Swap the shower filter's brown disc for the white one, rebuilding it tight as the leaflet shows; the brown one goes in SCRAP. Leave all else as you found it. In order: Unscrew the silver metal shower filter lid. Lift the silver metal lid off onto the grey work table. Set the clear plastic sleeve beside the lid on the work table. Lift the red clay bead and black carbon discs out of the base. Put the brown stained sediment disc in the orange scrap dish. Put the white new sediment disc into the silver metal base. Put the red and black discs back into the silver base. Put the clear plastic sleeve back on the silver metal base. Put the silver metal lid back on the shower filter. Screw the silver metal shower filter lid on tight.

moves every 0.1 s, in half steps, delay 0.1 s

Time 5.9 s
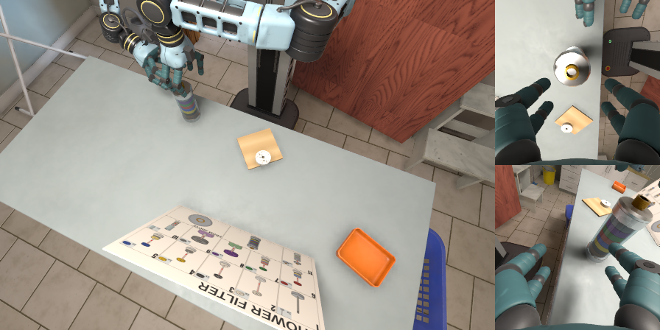C568 R437659395578546457468470410081t519451631i519549631m481549631r481451631e389605490 L456634370500600500550500587070t519543631i519457631m481457631r481543631e532588361

R509516475505538464500 L471490509500550500500
R507518475505538464500 L473492507500546500500
R505520472505538464500 L478494507500538500500
R503522472505538464500 L486496505499526502500
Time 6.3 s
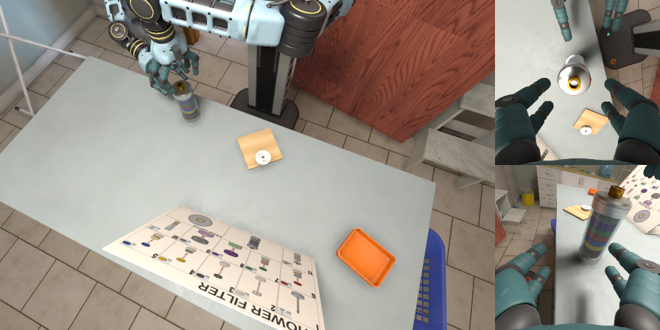C568 R438661391575532442445482418081t519451631i519549631m481549631r481451631e389606490 L451632371500600500571499571070t519543631i519457631m481457631r481543631e527588364

R501524473505536464500 L495496503
R500522477504532470500
R499520481504526476500
hold
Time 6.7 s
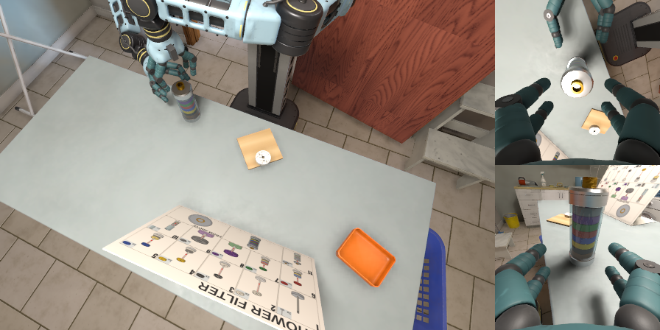C568 R438664386568520430429496430081t519451631i519549631m481549631r481451631e389609487 L450632371500600500576500565070t519543631i519457631m481457631r481543631e526588365

R502506494502510492500
hold
hold
R502498501
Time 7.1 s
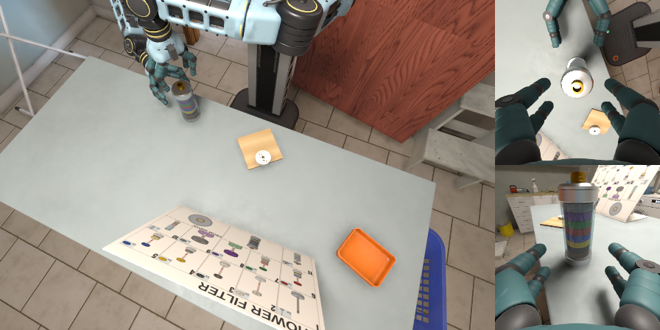C568 R438666385565518426425500434081t519451631i519549631m481549631r481451631e389610486 L450632371500600500576500565070t519543631i519457631m481457631r481543631e526588365

hold
hold
hold
R504498501
R506496502 L505498503
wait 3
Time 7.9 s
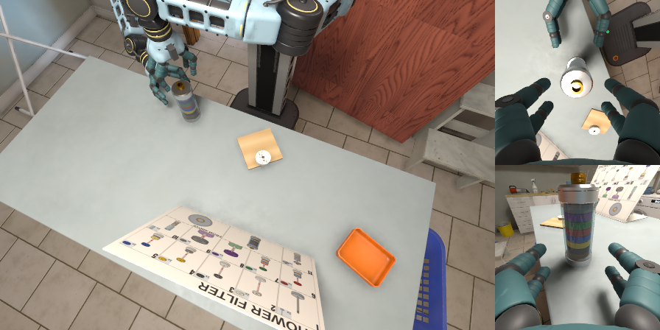C568 R438665385565518426425500434081t519451631i519549631m481549631r481451631e389610486 L450632371500600500576500565070t519543631i519457631m481457631r481543631e526588364

hold
R501510498t500504500i500495500m500495500r500505500 L502508499t500497500i500505500m500505500r500495500
R503518495498498499500t500515500i500478499m500478499r500522499 L503518497t500485499i500523498m500523498r500477498
R515524481t500506500i500492500m500492500r500508500 L503534497t500494500i500509500m500509500r500491500
R529524468t500517499i500475497m500475497r500525497 L503546495t500481497i500527495m500527495r500473495
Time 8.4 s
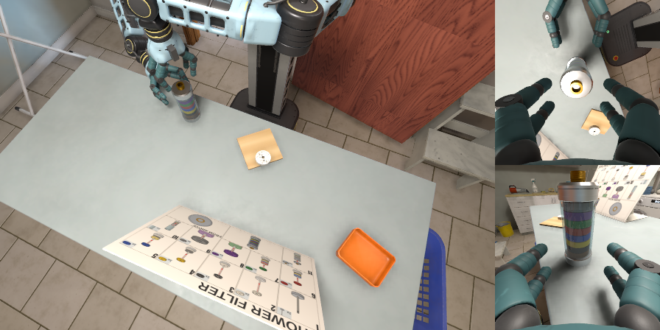C568 R438667385565517426425500434064t519459631i519539631m481539631r481461631e388612484 L450634371500600500576500565053t519536631i519467631m481467631r481533631e526589364

R538520456t500494500i500509500m500509500r500491500e494526445 L503552497t500506500i500491500m500491500r500509500
R546516450 L502550499
R546514450 L504542501
R546512452 L504530501500500500500
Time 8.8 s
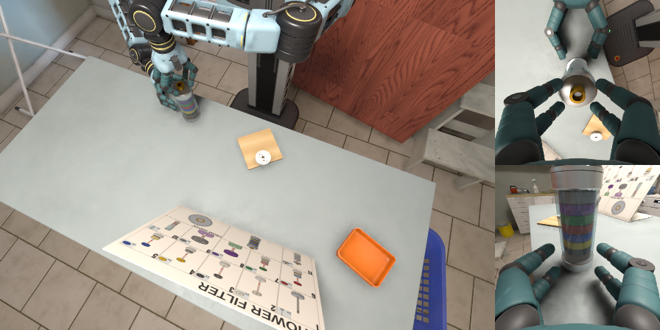C568 R442670379566516426425500433061t519459631i519537631m481537631r481463631e388615478 L450641370500600500576500565049t519535631i519470631m481470631r481531631e526592363

R537508462
R528506472
R519504484 L502502501
hold
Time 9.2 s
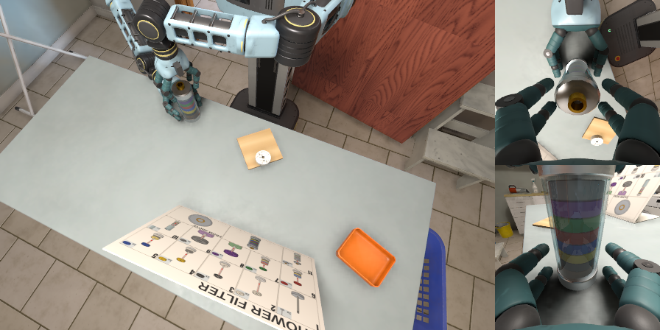C568 R448672372566517426425500433073t519455631i519545631m481545631r481455631e388619471 L450644370500600500576500565062t519540631i519461631m481461631r481539631e526594363

hold
hold
hold
Rt500512500i500489500m500489500r500511500 Lt500488500i500512500m500512500r500488500
hold
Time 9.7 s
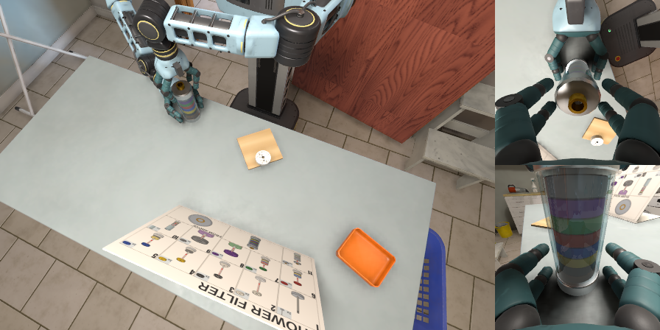C568 R449672371566517426425500434073t519455631i519545631m481545631r481455631e388620469 L450645370500600500576500565062t519539631i519461631m481461631r481539631e526594363

Rt500512500i500489500m500489500r500511500 Lt500488500i500512500m500512500r500488500
Rt500508500i500488500m500493500r500507500 Lt500498500i500501500m500501500r500499500
R502500501t500505499i500492499m500492499r500508499 Lt500490497i500517496m500517496r500483496
Rt500516496i500475494m500474494r500526494 Lt500479493i500533488m500533488r500467488
Rt500527491i500460485m500459485r500541485 Lt500471489i500544480m500544480r500457480
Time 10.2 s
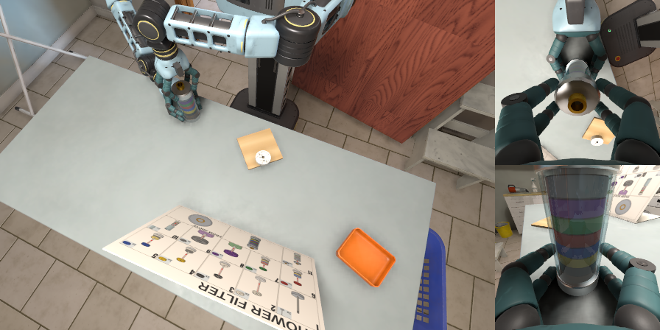C568 R449672371566517426425500434054t519465631i519536632m481537631r481463631e388620469 L450645370500600500576500565045t519530631i519469631m481469631r481531631e526594363

Rt500530490i500456482m500455482r500545482 Li500542481r500459481
L503496503500496500500
Ri500456482 L501496502500488500500
L502496501500480500500
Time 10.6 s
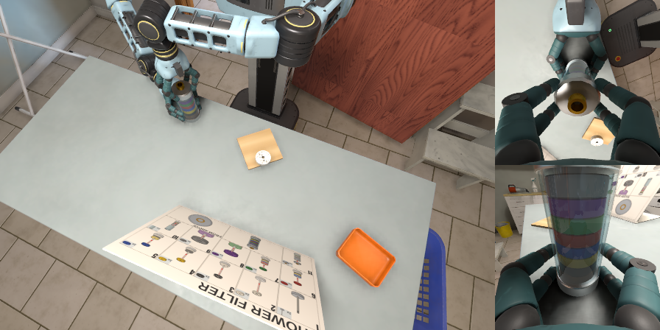C568 R450672371566517426425500433051t519467630i519535631m481536631r481465631e388620469 L450645370500600500576500565042t519529630i519470631m481470631r481529631e526594363

L502496501500474500500
L504496501500476500500
hold
hold
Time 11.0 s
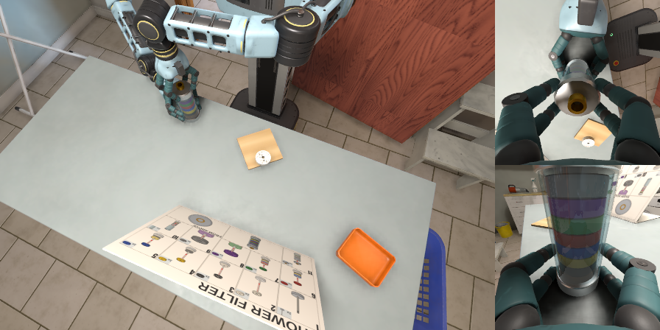C568 R449672371566517426425500433051t519467630i519535631m481536631r481464631e388620469 L450645370500600500567500574042t519529630i519470631m481470631r481529631e526594363

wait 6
L504494501
hold
hold
L503494503500484500500
L503494503500466500500
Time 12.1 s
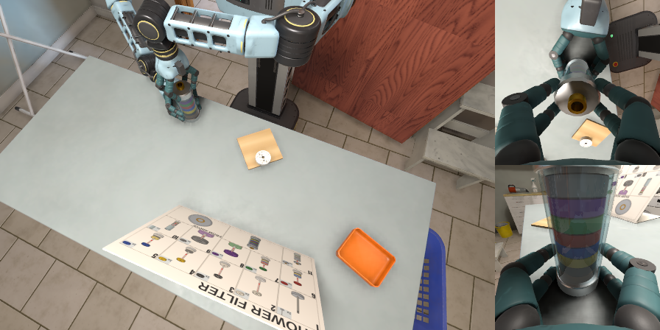C568 R449672371566517426425500433051t519467630i519535631m481536631r481464631e388620469 L450645370500600500566500575042t519529630i519470631m481470631r481529631e526594363

L503494503500440500500
L504494501500418500500
L504494501500392500500e497488503
L504494501500370500500
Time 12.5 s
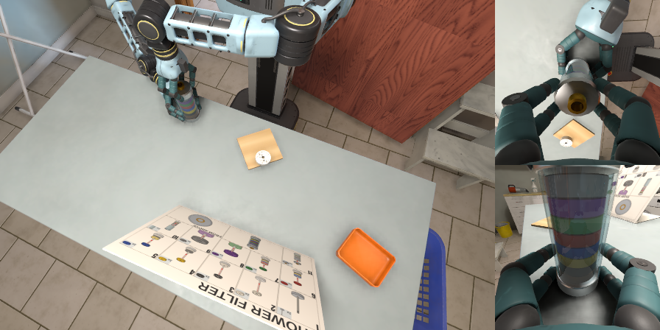C568 R449672371566517426425500433051t519467630i519535631m481536631r481464631e388620469 L450645370500600500538500593042t519529630i519470631m481470631r481529631e526593363

L504494501500356500500
L504494501500350500500
L504494501500348500500
L503494503500348500500
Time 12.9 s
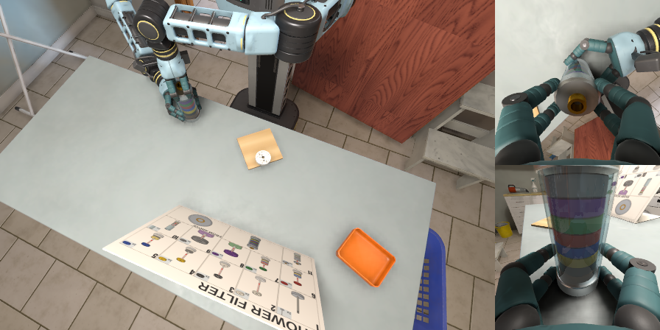C568 R449672371566517426425500433051t519467630i519535631m481536631r481464631e388620469 L450645370500600500463500593042t519529630i519470631m481470631r481529631e526592363

L503494503500346500500
Rt500527492 L504494501498346499500
L504494501498346499500
L504494501498346499500
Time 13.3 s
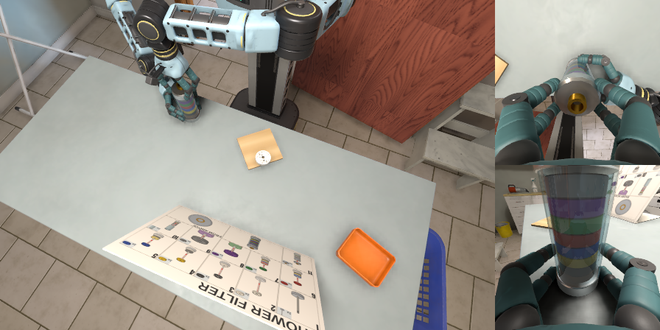C568 R449672371566517426425500433051t519467630i519535631m481536631r481464631e388620469 L450645370500600500406500535042t519529630i519470631m481470631r481529631e526590364

L504494501500346500500
L504494501500346500500t499474491i501541480m501541480r501460481e498480506
L504494501500346500500
L503494503498346499500i501541480m501541480r501460481
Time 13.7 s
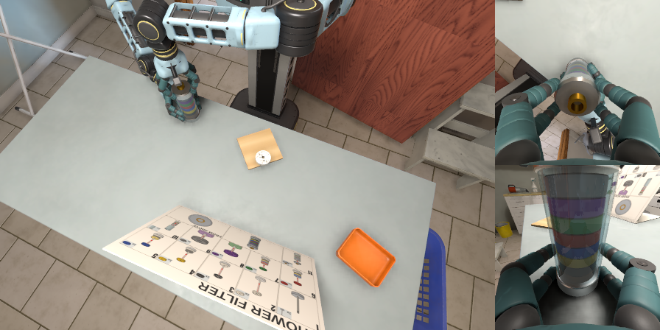C568 R450672371566517426425500433051t519467630i519535631m481536631r481464631e388620469 L450645370500600500411500454042t519529630i519470631m481470631r481529631e527588364

L503494503498346499500i501541481m501541481r501460482
L503494503498346499500i501541481m501541481r501460482
L504494501500346500500i501541480m501541480r501460481
L502494501500346500500i501541480m501541480r501459481
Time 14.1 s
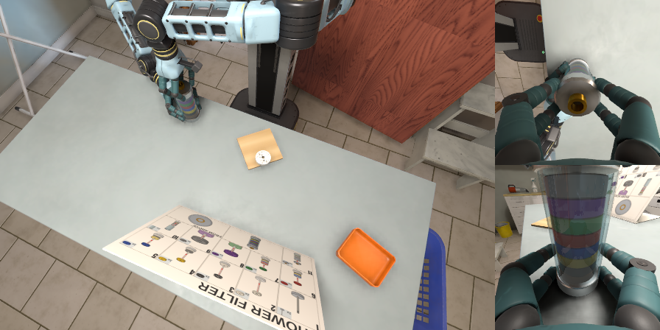C568 R449672371566517426425500433051t519467630i519535631m481536631r481464631e388620469 L450645371500600500474500403042t519529630i519470631m481470631r481529631e527585365

L504494501500346500500i501541480m501541480r501460481
L504494501500346500500i501541480m501541480r501460481
L504494501498348499500i501541480m501541480r501460481
L504494501498354499500i501541480m501541480r501460481
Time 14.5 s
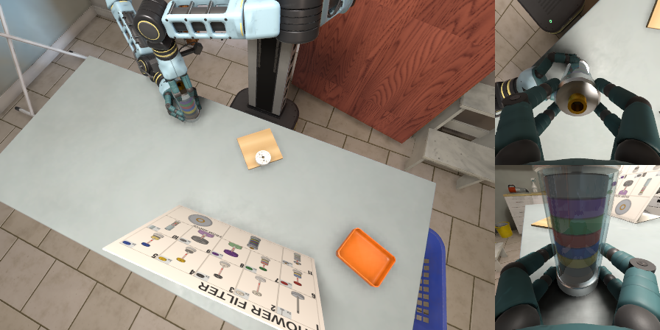C568 R449672371566517426425500433051t519467630i519535631m481536631r481464631e388620469 L450645370500600500554500416042t519529630i519470631m481470631r481529631e526583366

L504494501500392500500i501541480m501541480r501460481
Li501541480m501541480r501460481
Li502541480m502541480r502460481
Li502541480m502541480r502460481
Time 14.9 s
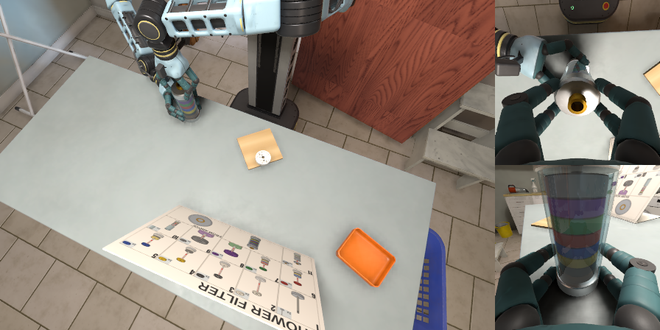C568 R449672371566517426425500433051t519467630i519535631m481536631r481464631e388620469 L450645370500600500590500457042t519529630i519470631m481470631r481529631e526580367

Li502541480m502541480r502460481
Li502541480m502541480r502460481
Lt499480494i501533488m501533488r501468488
L503494503498502499500t500493499i501512498m501512498r501489498
L503494503498508499500t500501500i500499500m500499500r500501500
L503494503500522500500t500503500i500497500m500497500r500503500
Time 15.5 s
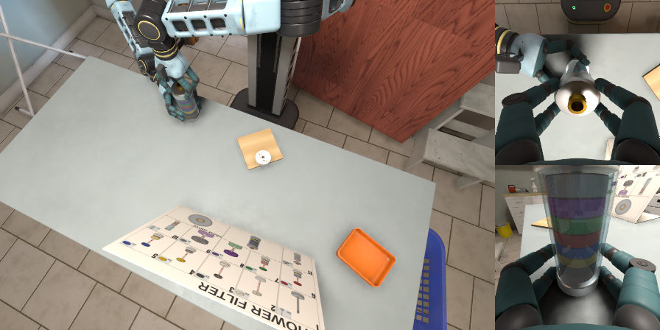C568 R449672371566517426425500433051t519467630i519535631m481536631r481464631e388620469 L450645370500600500591500459043t519529630i519470631m481470631r481530631e526580367

L504496501500540500500t500505500i500496500m500495500r500505500
L504496501500574500500t499507500i500494500m500494500r500506500
L502498501500606500500t499507501i500494500m500494500r500506500
L502498501500628500500t499504501i500496500m500496500r500504500
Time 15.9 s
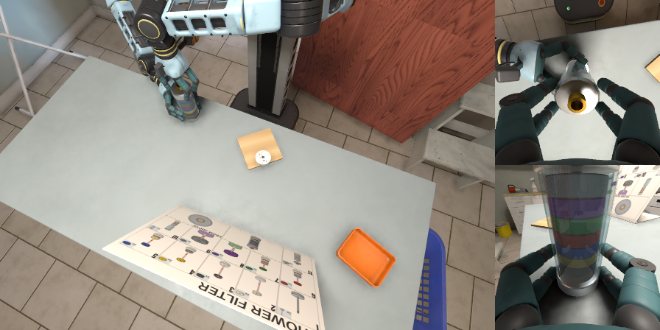C568 R449672371565517426425500434051t519467630i519535631m481536631r481464631e388620469 L450644370500600500582500442053t519534630i519465631m481465631r481535631e526581367

L502500501500640500500t500501500i500499500m500499500r500501500
L501500502500644500500t500499500
L503500503500648500500
L504498501500648500500
